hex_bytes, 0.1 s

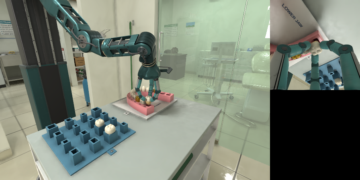R 57 239 596, -1 100 1, -35 1 -94, 25, tips 0 -20 152, 18 11 152, -19 11 152. Base. Camera 321, -1 32 95, 100 2 0

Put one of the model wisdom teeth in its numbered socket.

8027FC81C800800800ED2800800800800800800800800800800800800
